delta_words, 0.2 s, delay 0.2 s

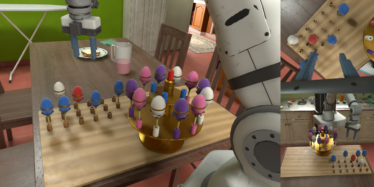R -169 240 670, 4 100 9, 97 -2 -24, 52. Base. Camera 535, 3 49 87, 100 -7 0

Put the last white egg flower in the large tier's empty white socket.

R left 81 down 7 away 41 ccw 1 tipleft 1 B500500500
